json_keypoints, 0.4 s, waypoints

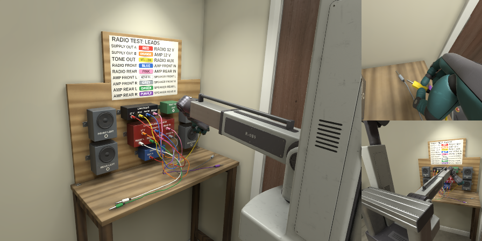R 765 -115 1032, 39 -12 -91, -48 -88 -8, 0, tips 17 38 104, 19 56 103, 7 32 70, -8 29 64, -17 31 56. Base. Camera -273 644 1419, 83 -50 -24, -51 -86 2
{"arm": {"points": [718.2, -99.9, 1141.3, 769.4, -105.8, 1032.4, 759.9, -123.3, 1030.8], "thumb": [17.4, 37.8, 104.2], "index": [19.4, 56.3, 102.7], "middle": [7.0, 32.0, 70.0], "ring": [-7.9, 28.6, 64.2], "little": [-16.8, 31.1, 55.9]}, "base": [0.0, 0.0, 0.000]}

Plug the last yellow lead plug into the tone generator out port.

{"arm": {"points": [731.0, -70.3, 1196.7, 778.9, -65.0, 1086.3, 774.9, -84.5, 1085.4], "thumb": [20.2, 53.8, 92.2], "index": [22.3, 42.2, 92.6], "middle": [7.0, 32.0, 68.5], "ring": [-7.8, 28.8, 61.3], "little": [-16.6, 31.1, 55.8]}, "base": [-0.1, 0.0, 0.000]}
